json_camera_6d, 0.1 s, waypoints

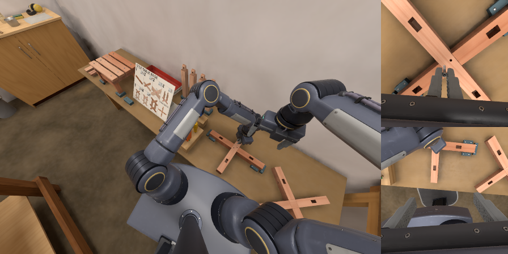R 277 46 473, 0 51 86, 87 42 -25, 100. L 311 91 808, 0 51 86, 10 86 -51, 8. Base. Camera 856, 0 -51 -86
{"right": {"position": [0.277, 0.046, 0.473], "rotation": [0.485, -0.751, 0.448, 0.874, 0.417, -0.248], "gripper": 0.100}, "left": {"position": [0.311, 0.091, 0.808], "rotation": [0.995, -0.083, 0.048, 0.096, 0.857, -0.507], "gripper": 0.008}, "base": [0.000, 0.000, 0.000]}

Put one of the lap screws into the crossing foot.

{"right": {"position": [0.276, 0.046, 0.473], "rotation": [0.480, -0.755, 0.448, 0.877, 0.409, -0.250], "gripper": 0.100}, "left": {"position": [0.319, 0.112, 0.817], "rotation": [0.995, -0.085, 0.048, 0.097, 0.855, -0.509], "gripper": 0.000}, "base": [0.000, 0.000, 0.000]}
